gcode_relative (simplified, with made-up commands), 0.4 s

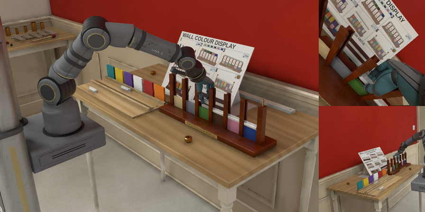R 521 -266 883, -2 -1 -100, 100 0 -2, 11, tips 12 27 104, 17 51 105, 4 52 105. Base. Camera -429 -1205 1461, 56 72 -41, 78 -63 -5

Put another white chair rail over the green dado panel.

G91 G1 X0.3 Y0.2 Z-13.8 A0.0 B0.0 C0.0 S0.3
